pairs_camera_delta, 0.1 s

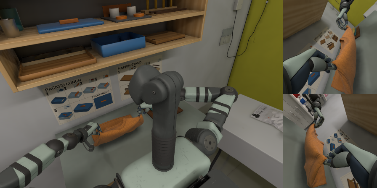R -8 124 929, -39 74 55, -91 -38 -15, 0, tips 13 32 106, 17 44 106, 3 41 106, -11 39 102. L -230 209 834, 20 51 84, -28 85 -45, 0, tips 13 -34 106, 18 -46 106, 5 -44 108, -11 -38 102. Base. Camera 800, -6 -83 -55

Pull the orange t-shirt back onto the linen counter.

R: position x=+9 y=+23 z=-1 rotation rx=-0.5 ry=+0.4 rz=-3.2 thumb thumb_x=+3 thumb_y=+31 thumb_z=-14 index index_x=-1 index_y=-19 index_z=-9 middle middle_x=+1 middle_y=-9 middle_z=-5 ring ring_x=+0 ring_y=+0 ring_z=+0 | L: position x=+10 y=+23 z=-1 rotation rx=-2.6 ry=+0.8 rz=+1.8 thumb thumb_x=+3 thumb_y=-33 thumb_z=-15 index index_x=-2 index_y=+19 index_z=-9 middle middle_x=-1 middle_y=+13 middle_z=-7 ring ring_x=+0 ring_y=+0 ring_z=+0 | base forward=+0 left=+0 turn_left=+0.0
